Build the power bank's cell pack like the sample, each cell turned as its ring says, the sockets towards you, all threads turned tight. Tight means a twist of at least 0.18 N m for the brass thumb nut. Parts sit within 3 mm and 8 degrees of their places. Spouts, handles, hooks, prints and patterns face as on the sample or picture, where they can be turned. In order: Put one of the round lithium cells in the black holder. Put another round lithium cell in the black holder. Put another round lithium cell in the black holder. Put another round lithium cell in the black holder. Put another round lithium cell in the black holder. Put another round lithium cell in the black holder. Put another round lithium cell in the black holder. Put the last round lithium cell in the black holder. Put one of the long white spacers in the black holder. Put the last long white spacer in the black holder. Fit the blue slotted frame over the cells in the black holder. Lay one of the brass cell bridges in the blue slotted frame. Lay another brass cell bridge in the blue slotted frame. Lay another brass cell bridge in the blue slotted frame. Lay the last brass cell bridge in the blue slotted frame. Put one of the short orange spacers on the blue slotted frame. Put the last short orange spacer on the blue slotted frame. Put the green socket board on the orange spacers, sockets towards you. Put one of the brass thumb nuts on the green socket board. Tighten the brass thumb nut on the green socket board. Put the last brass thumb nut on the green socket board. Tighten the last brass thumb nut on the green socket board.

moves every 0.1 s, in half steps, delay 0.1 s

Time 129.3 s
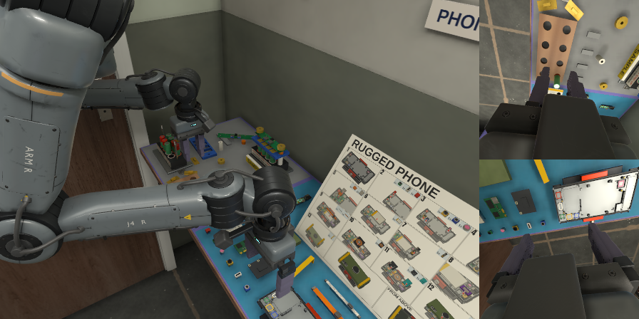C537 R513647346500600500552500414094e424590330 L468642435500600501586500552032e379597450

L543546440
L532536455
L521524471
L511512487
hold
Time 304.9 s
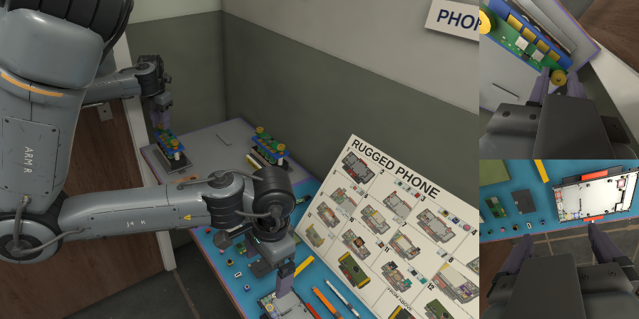C537 R513647346500600500552500414094e424590330 L430650494500600500408500539032e370594438

L500500500500476500500
L500500497500494500500
hold
hold
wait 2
L499500498500546500500
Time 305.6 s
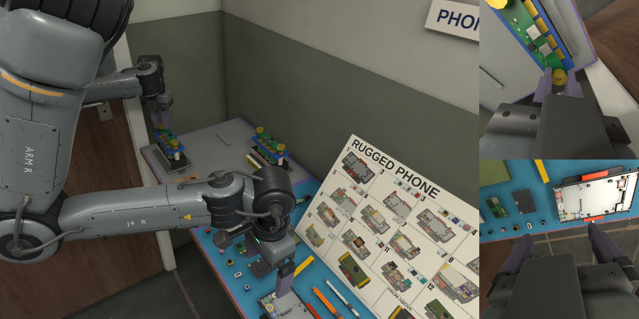C537 R513647346500600500552500414094e424590330 L431650494500600500402500519024e369594441

L499500498500594500500
L499500498500608500500
L499500498500610500500
L499500498500610500500
L499500498500608500500
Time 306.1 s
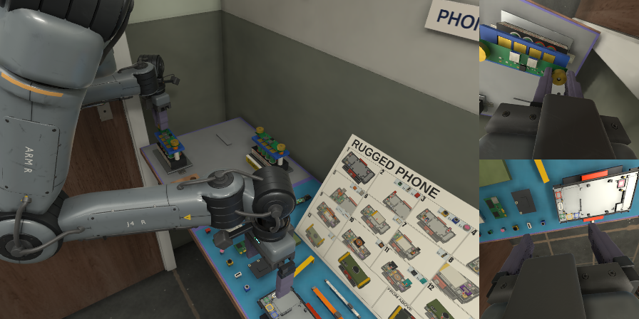C537 R513647346500600500552500414094e424590330 L431650494500600500443500582024e371594434

L499500498500610500500
L497500500500610500500
L498500501500610500500
L498500501500610500500e515498470
L498500501500608500500
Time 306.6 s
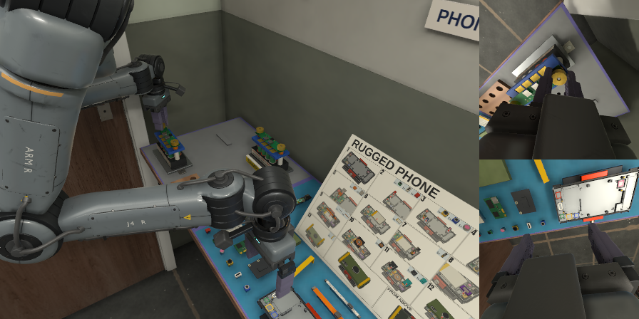C537 R513647346500600500552500414094e424590330 L431650494500600500542500591024e374594427

L498500501500608500500
L498500501500608500500
L498500501500600500510
L498500501500564500508
L498500501500524500500
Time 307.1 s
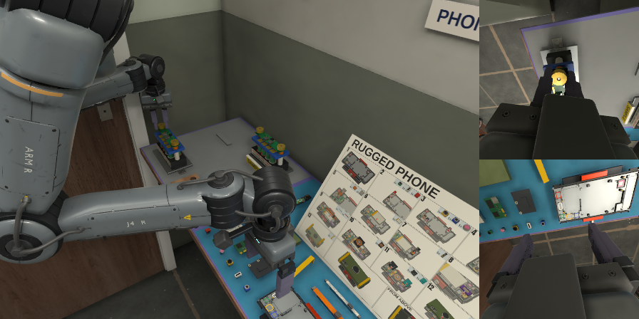C537 R513647346500600500552500414094e424590330 L431650494500600500599500511024e378593420

L501500502500496500500
L501500502500474500500
L500500500500440500500
L499500498500410500500
L500500500500398500500
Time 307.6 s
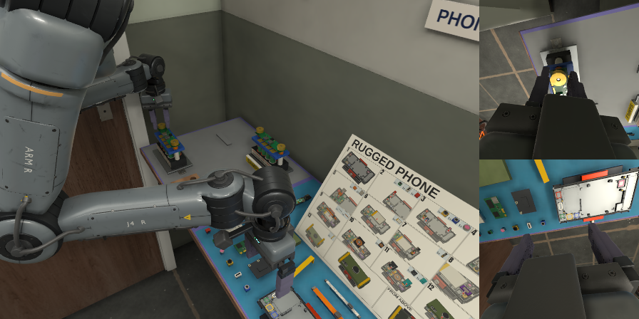C537 R513647346500600500552500414094e424590330 L430650494500600500597500524032e377593421

L500500500500398500500
L500500500500396500500
L500500500500396500500
L500500500500396500500
L500500500500396500500e489500522
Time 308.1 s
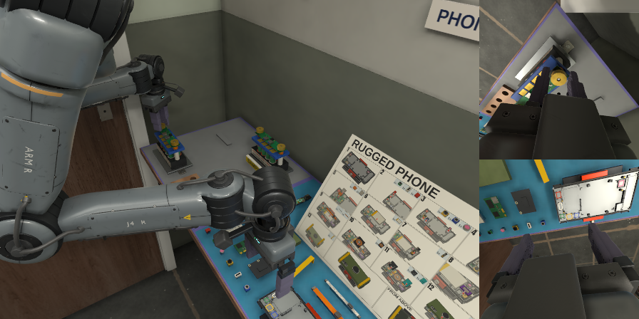C537 R513647346500600500552500414094e424590330 L430650494500600500533500595032e373594427

L500500500500398500500
L500500500500398500500
L500500500500396500500
L500500500500396500500
L500500500498396501500
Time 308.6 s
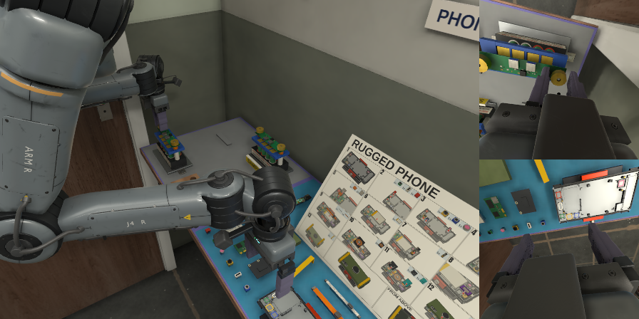C537 R513647346500600500552500414094e424590330 L430650494500600500437500578032e371594434

L500500500498404501482
L501500502500438500500
L500500500500474500500
hold
hold
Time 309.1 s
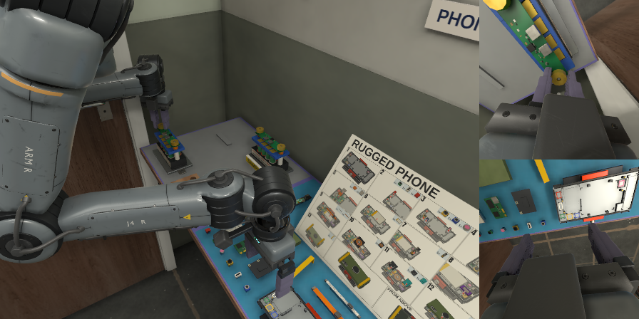C537 R513647346500600500552500414094e424590330 L431650494500600500402500520025e369594441

hold
hold
L499500498500546500500
L499500498500592500500
L499500498500608500500e505500462
L499500498500610500500
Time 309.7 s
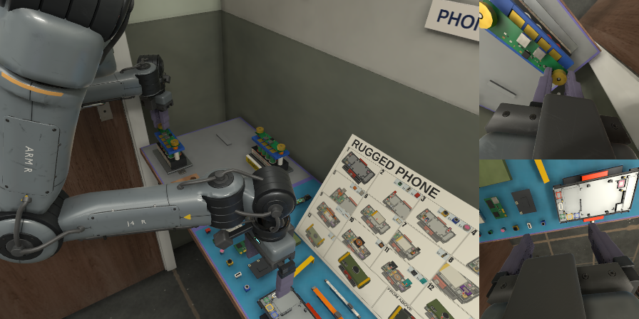C537 R513647346500600500552500414094e424590330 L431650494500600500414500551025e370594438

L499500498500610500500
L499500498500610500500
L500500500500608500500
L498500501500608500500
L498500501500610500500
